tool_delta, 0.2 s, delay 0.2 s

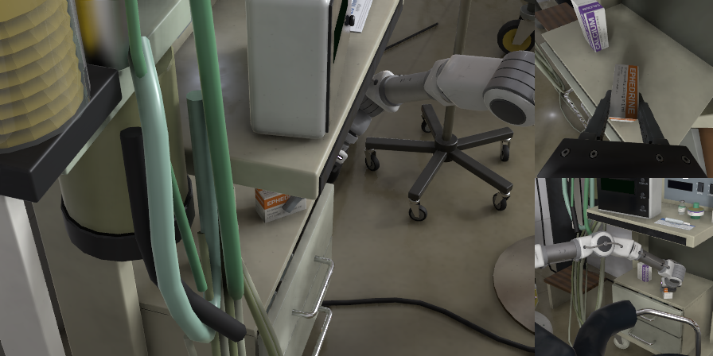R 7 1030 1181, -64 71 -31, -44 0 90, 39. Camera 1058, -1 64 77, 100 2 0

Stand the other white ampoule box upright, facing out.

R497500499500500500520
